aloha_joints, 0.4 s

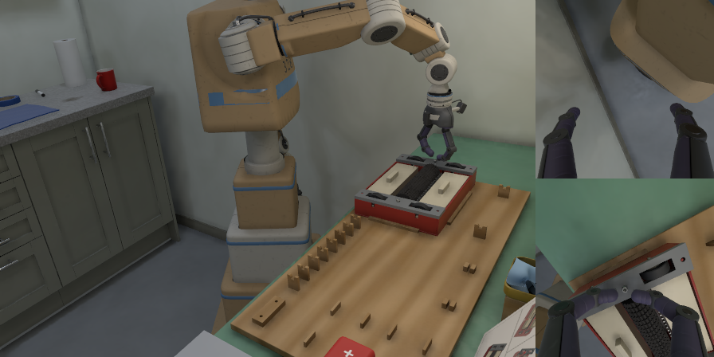R joints 102 0 -131 64 -56 28 -140, 477 -143 899, 0 0 -100, 47 -88 0, 16, tips 0 -17 130, 0 16 130. L joints -17 12 -16 39 -4 -14 60, 47 333 463, 9 0 -100, -76 -65 -6, 126, tips 0 75 146, 0 -74 147. Torso joints 528. Base. Camera 194 -1277 1409, -13 89 -43, 99 10 -9
[-0.295, 0.202, -0.272, 0.681, -0.077, -0.242, 1.051, 1.00, 0.000, 0.075, 0.146, 0.000, -0.074, 0.147, 1.789, -0.008, -2.290, 1.113, -0.984, 0.483, -2.440, 0.13, 0.000, -0.017, 0.130, 0.000, 0.016, 0.130, 0.528, 0.000, 0.000, 0.000]

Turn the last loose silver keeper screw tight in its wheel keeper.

[-0.295, 0.202, -0.272, 0.681, -0.077, -0.242, 1.051, 1.00, 0.000, 0.075, 0.146, 0.000, -0.074, 0.147, 1.788, -0.015, -2.290, 1.105, -0.985, 0.487, -2.439, 0.13, 0.000, -0.017, 0.130, 0.000, 0.017, 0.131, 0.528, 0.000, 0.000, 0.000]
